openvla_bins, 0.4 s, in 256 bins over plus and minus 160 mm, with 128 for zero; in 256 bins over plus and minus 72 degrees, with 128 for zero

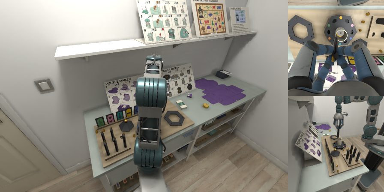R 52 37 774, 0 81 58, -95 -17 24, 15, tips 0 -20 155, 16 0 154, 0 14 154, -15 0 154. Base. Camera 751, 0 -81 -58

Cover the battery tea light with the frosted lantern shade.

156 163 162 128 128 128 0 128 128 128 128 128 128 128 128 128 128 128 128 128 128 128
